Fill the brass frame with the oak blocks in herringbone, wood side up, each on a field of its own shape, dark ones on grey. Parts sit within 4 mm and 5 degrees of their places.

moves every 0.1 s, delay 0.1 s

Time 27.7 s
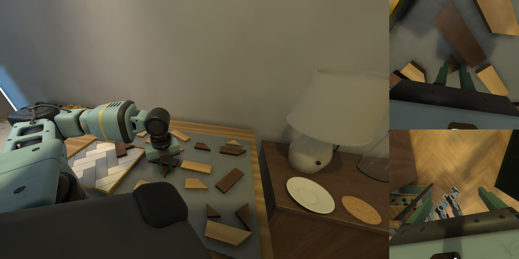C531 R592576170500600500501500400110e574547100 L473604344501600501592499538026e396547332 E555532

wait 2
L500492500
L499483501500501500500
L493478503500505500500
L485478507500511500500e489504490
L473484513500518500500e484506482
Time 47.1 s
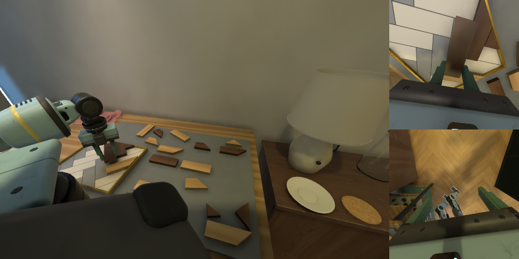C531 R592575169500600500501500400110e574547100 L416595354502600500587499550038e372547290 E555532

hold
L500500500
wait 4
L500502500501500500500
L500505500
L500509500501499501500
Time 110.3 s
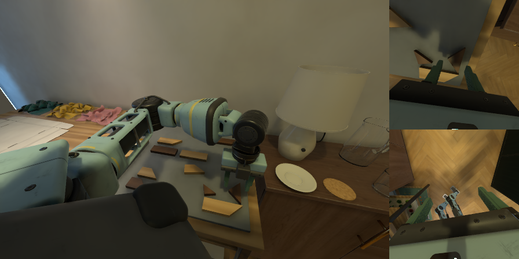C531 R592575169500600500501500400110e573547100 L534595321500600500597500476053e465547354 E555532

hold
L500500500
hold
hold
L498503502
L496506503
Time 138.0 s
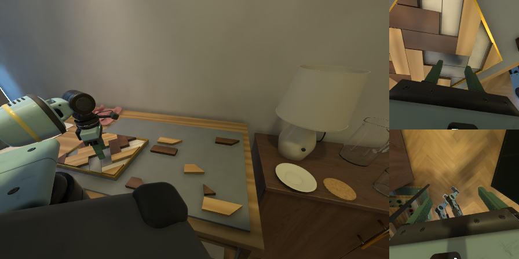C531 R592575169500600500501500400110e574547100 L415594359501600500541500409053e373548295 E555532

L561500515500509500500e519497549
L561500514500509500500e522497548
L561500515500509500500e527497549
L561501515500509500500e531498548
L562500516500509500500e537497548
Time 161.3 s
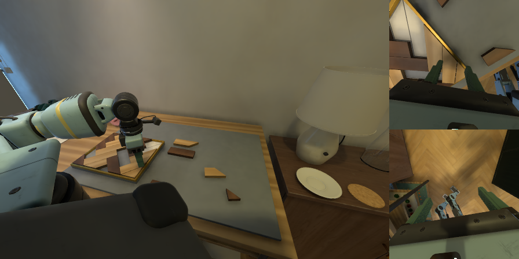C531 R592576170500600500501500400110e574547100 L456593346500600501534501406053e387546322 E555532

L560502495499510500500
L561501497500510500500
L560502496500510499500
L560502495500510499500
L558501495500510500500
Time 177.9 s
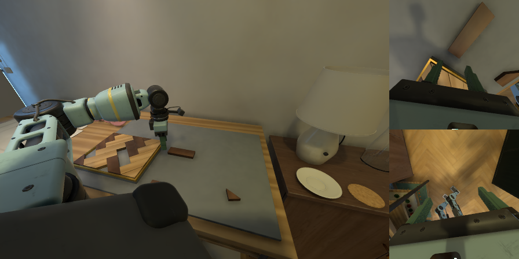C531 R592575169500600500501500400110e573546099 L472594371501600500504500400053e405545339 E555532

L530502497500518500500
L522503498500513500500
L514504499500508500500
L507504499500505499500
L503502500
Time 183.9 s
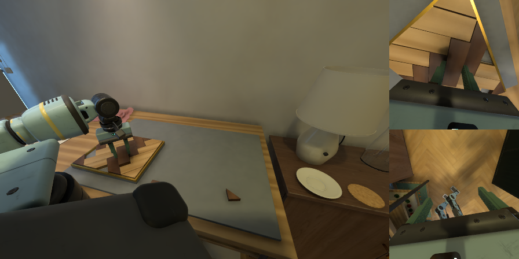C531 R592575169500600500501500400110e573546099 L426598360500600500413500450038e376549302 E555532

L500503500
L500501500
hold
hold
L500500500500500500510
L500500500500500500506
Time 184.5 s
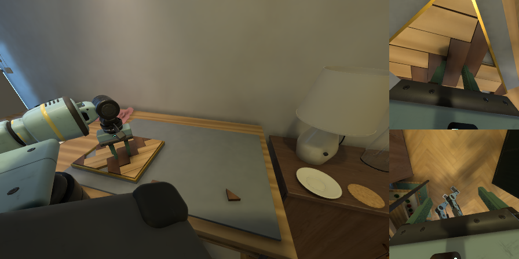C531 R592576169500600500501500400110e573546099 L426599360500600500413500450039e376549302 E555532

hold
hold
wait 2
L507491497500499500497
L516483493e503501507
L528487489500498500500
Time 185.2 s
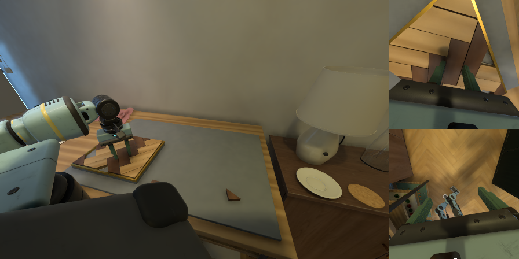C531 R592575169500600500501500400110e573546099 L428596359500600500414500449041e376549303 E555532

L538495485500497500500
L547500480499496500500e512498525
L555500477499496499500e517499532
L558500476500496499500e525499539
L559500476500495500500
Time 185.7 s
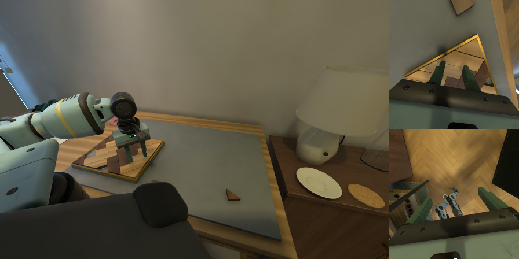C531 R592575169500600500501500400110e573546099 L452594349500600500417500444041e384548318 E555532

L558500476500495500500
L558501475500495499500
L559500475500495499500
L558500476499495500500
L558500476499495500500
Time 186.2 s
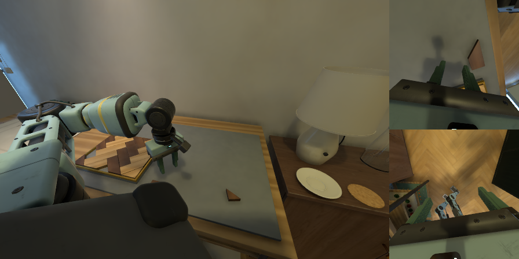C531 R592576169500600500501500400110e573546100 L483594336500600500422500437041e411545343 E555532

L558500475500495499500
L558500475500496499500e568496524
L557501476500496499500e569494516
L551500479500496499500
L543501481500496500500
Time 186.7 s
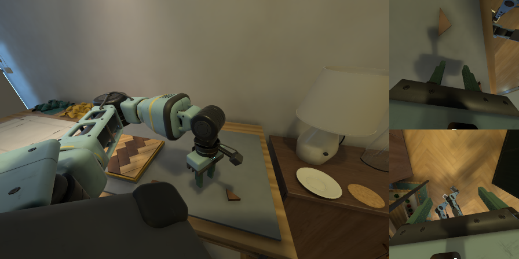C531 R592576169500600500501500400110e573546100 L514594323500600500428500431041e447543355 E555532

L533503485
L524504489500498499500
L515504494
L509503497
hold
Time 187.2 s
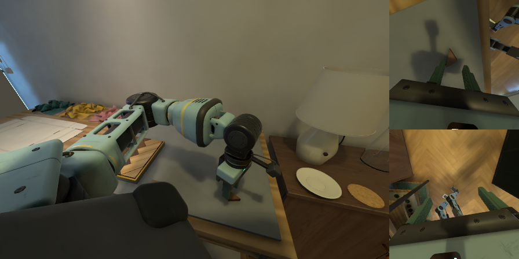C531 R592576169500600500501500400110e573546099 L528596317501600500431500428041e462544355 E555532

L502501499
hold
L500500500
hold
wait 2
L500506502
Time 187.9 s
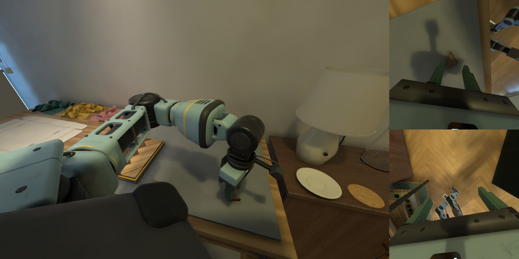C531 R592576169500600500501500400110e573546099 L529596317501600500431501428041e462545355 E555532

L499513503500499501500
L499516502
L500514501
L500509501
L500505500
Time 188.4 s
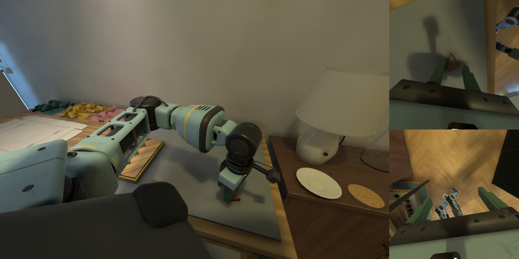C531 R592576169500600500501500400110e573546099 L529603318500600500431500427041e462548355 E555532

L500502500
hold
L500500500500500500460
Le499496501
hold
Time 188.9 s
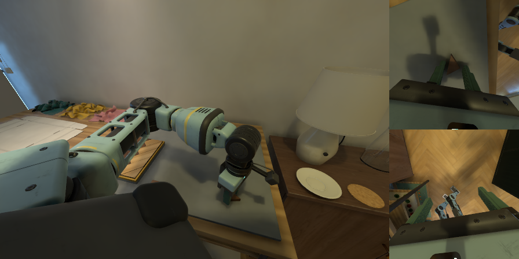C531 R592575169500600500501500400110e573546099 L529603317500600500431500427041e462547355 E555532

hold
hold
hold
hold
hold
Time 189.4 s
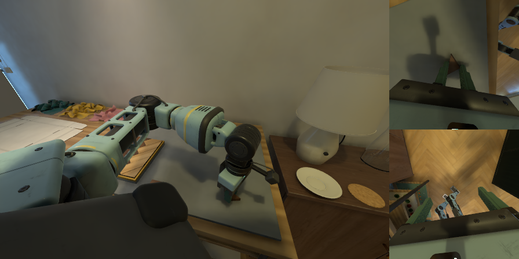C531 R592575169500600500501500400110e573546100 L529603317500600500431500427026e462546355 E555532

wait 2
L500492500
L499484500500499500500
L495478502500495500500
L488478505500489500500
L479484509500480500500
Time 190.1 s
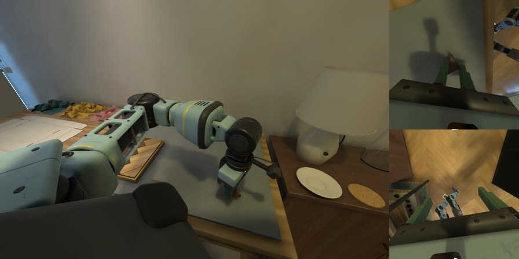C531 R592575169500600500501500400110e573546100 L527596318500600500435500424026e459543355 E555532

L471492512500472500500
L463497515500465500500
L457499517500460500500e447500495
L455500517500458501500e446499491
Re500500500 L454500516500457501500
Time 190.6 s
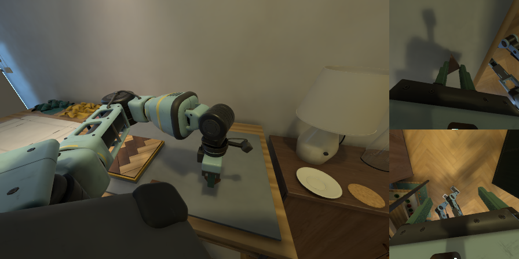C531 R592575169500600500501500400110e573546099 L509593325501600500491500400026e434543353 E555532

L453500515500457501500
L454500515500458500500
L454499515500458500500
L453500513500457501500
L453500512500457501500
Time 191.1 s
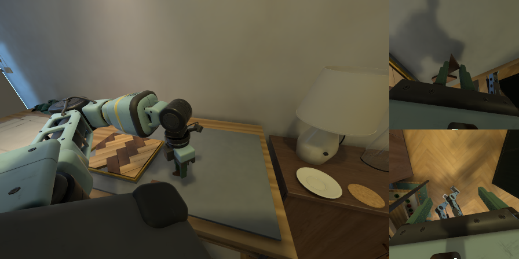C531 R592575169500600500501500400110e573546099 L483592333500600500566500425026e405545339 E555532

Re500499500 L452500512500457501500e455507461
L453500511500458500500e460508459
Re500501501 L453500510500458500500e462507457
L452500509500458501500e468504456
L452500509500458501500e471505455
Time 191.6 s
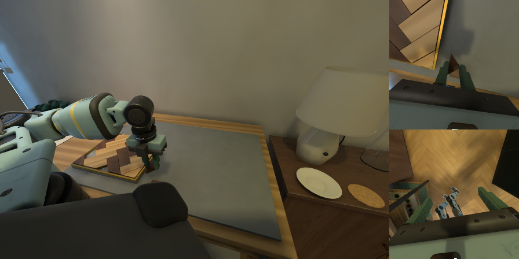C531 R592575169500600500501500400110e573546099 L457593339500600500600500497026e383548316 E555532

L452500509500458500500e476504455
L452500508500458500500e481502457
L452500506500457501500e485502460
L453499505500458501500e487501461
L457500505500463500500e492500468
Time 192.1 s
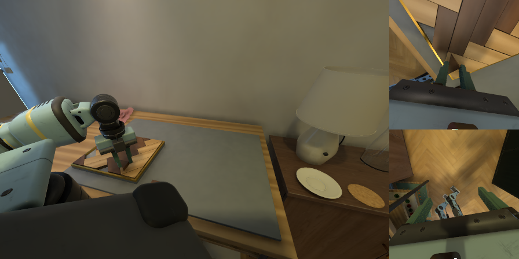C531 R592576169500600500501500400110e573547100 L432593343500600499571500570026e373550292 E555532

L464501504500469500500e494500474
L472502503500475501500e496500482
L480503502500482501500e498501488
L487504501500489500500
L493503500500494500500
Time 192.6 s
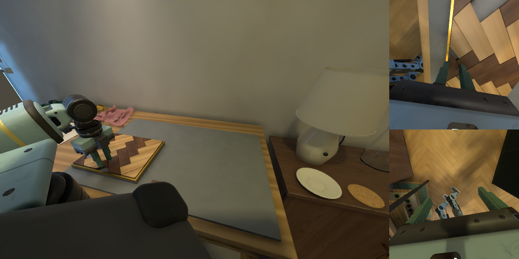C531 R592575169500600500501500400110e573546099 L415593344500600499529501596026e371550283 E555532

L497501500500497500500
L499501500
hold
hold
hold
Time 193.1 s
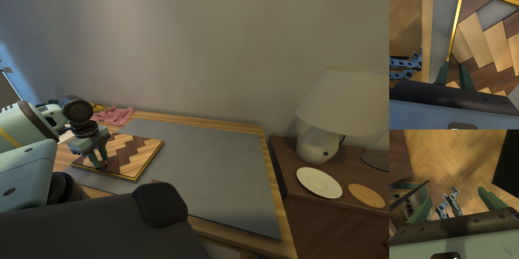C531 R592575169500600500501500400110e573546100 L414594344501600499526501597026e371550282 E555532

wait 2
L500501500501500501500
L501503500
L501505499
L501506500
L500506500
L500506500
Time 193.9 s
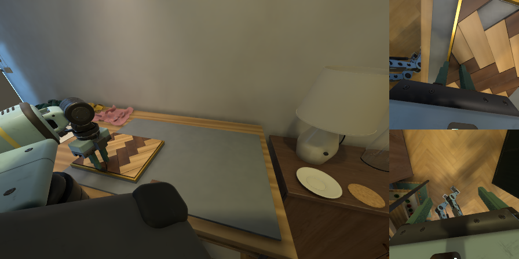C531 R592575169500600500501500400110e573546100 L414596344500600500526500597026e371550282 E555532

L500505500
L500504500
L500503500
hold
hold
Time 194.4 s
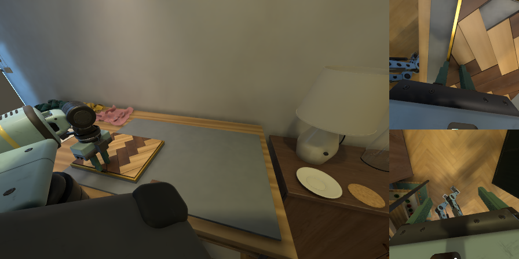C531 R592575169500600500501500400110e573546100 L414598344500600500526500597026e371550281 E555532

L500500500500500500510
L500500500500500500507
hold
hold
hold
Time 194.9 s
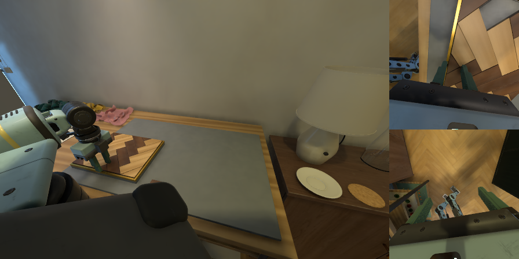C531 R592575169500600500501500400110e573546100 L414598344500600500526500597033e371550282 E555532

hold
L500495500
L500489500
L500487500e499500500
L500487500
L500491500
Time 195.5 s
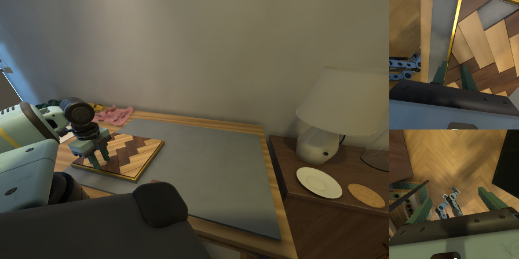C531 R592575169500600500501500400110e573546100 L414594344500600500526500597033e371550282 E555532

L500496500
hold
hold
hold
B497503500
B492509500
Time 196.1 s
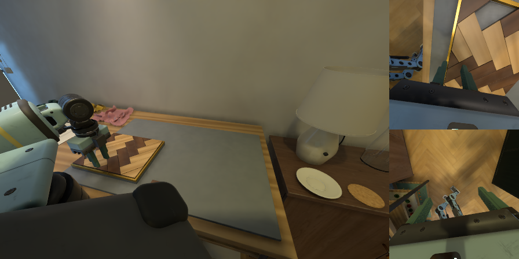C531 R592576169500600500501500400110e573546100 L414593344500600500526500597033e370550282 E555532

L499500500 B487516500
B482522500
B477527500
B474530500
B472533500
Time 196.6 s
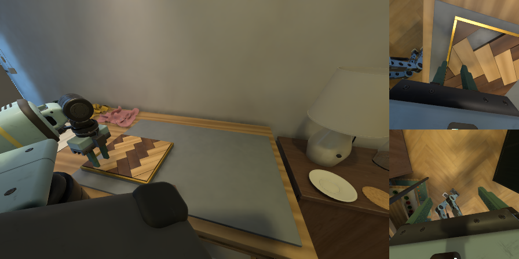C531 R592576169500600500501500400110e573546100 L414593344500600500526500597033e371550282 E555532

B470534500
B471534500
L500500500 B472533500
B475530499
B478526499
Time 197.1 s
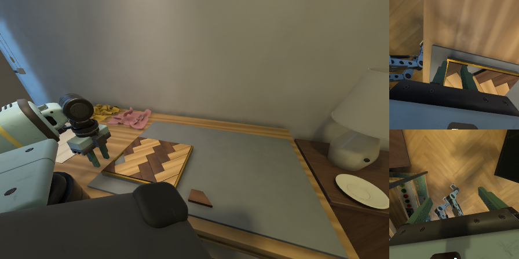C531 R592575169500600500501500400110e574546099 L415593344500600500526500597033e371550282 E555532

B482521500
B486515501
B492509500
hold
hold
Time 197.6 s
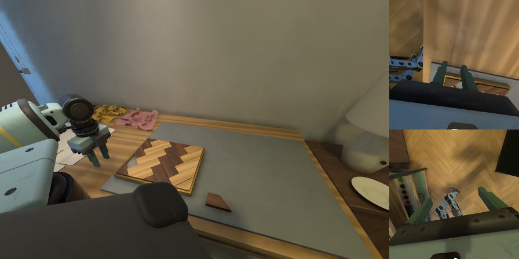C531 R592575169500600500501500400110e574546099 L415593344500600500526500597033e371550282 E555532

hold
hold
hold
hold
hold
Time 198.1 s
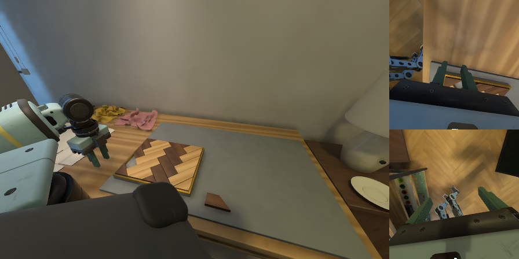C531 R592576169500600500501500400110e573546099 L415593344500600500526500597033e371550282 E555532

L507500500500505500520
L514500501500511500500
L523500501500519500500
L532500501500526500500e505500524
L541500500500533500500e507502531
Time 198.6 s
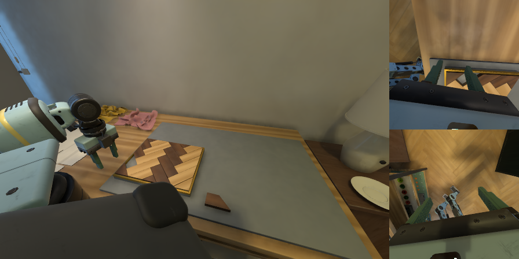C531 R592575169500600500501500400110e573546100 L424593345500600500551500586053e372549290 E555532

L546501499500538500500e511502538
L549501497500541500500e514499541
L550501495500541500500e518497543
L549501492500540500500e520498542
L548500492500540499500e524498542
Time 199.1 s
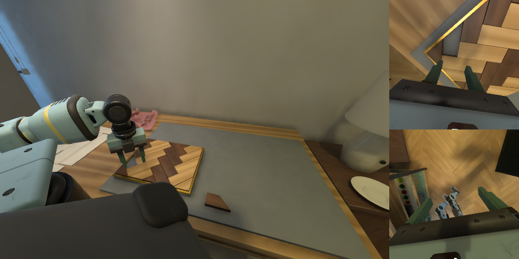C531 R592576169500600500501500400110e573546100 L450593343499600501596500528053e381549312 E555532

L549501490499540499500e528497543
L549502488499540499500e534496543
L548502485500540500500
L546501484500540500500
L546501482500540499500
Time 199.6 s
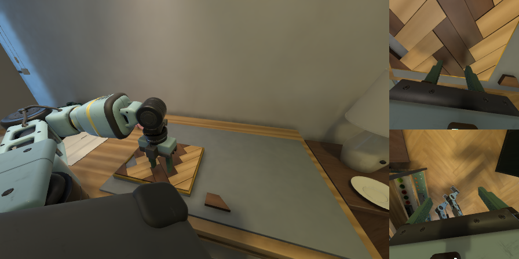C531 R592576169500600500501500400110e573546100 L476594336500600500588500453053e400546335 E555532

L546501481500540499500
L544501479500540500500
L544500478500540500500
L543500476499540499500e555495521
L542500475499540499500
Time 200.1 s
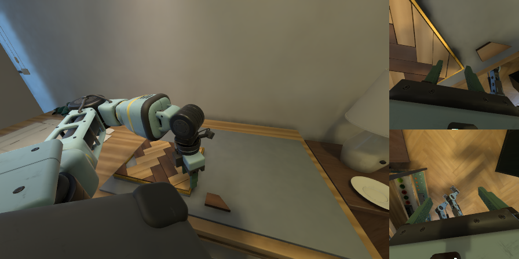C531 R592576169500600500501500400110e573546099 L500594324500600500531500405053e428544351 E555532

L536500477500535500500
L530501480500530500500
L524502484500523499500
L517503488500516499500
L510504492500511500500
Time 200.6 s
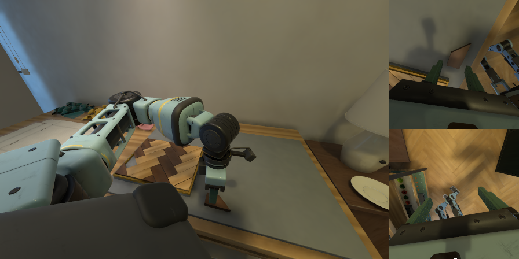C531 R592575169500600500501500400110e573546100 L515595314500600500480500402053e450543355 E555532

L505504496500506500500
L503502498500503500500
L501501499
hold
hold
hold
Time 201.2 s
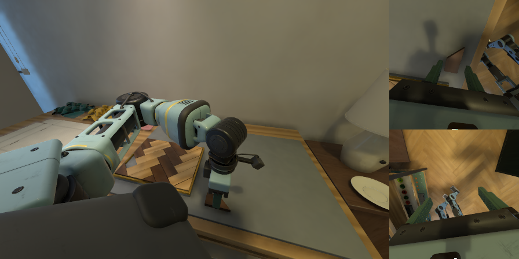C531 R592575169500600500501500400110e573546100 L517596313500600500474500404053e453544355 E555532

L498503501
L497506502500501499500
L497508502
L498509501
L499511501
L500512500e500501500
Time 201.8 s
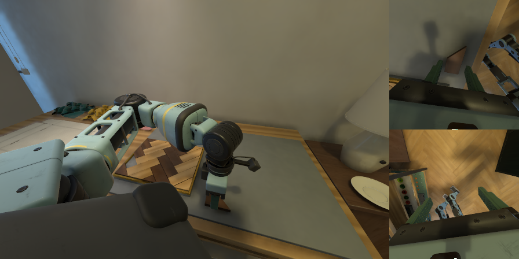C531 R592575169500600500501500400110e573546099 L516600314501600500473500404053e451546355 E555532

L500509500
L500504500
L500502500
hold
hold
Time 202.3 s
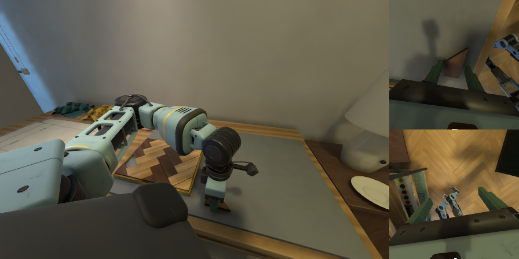C531 R592575169500600500501500400110e573546100 L516603314501600500473500404053e451546355 E555532

L500500500500500500460
L500500500500500500460
L500500500500500500460
L500500500500500500490
L500500500500500500490
L500500500500500500490
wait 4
L500492500
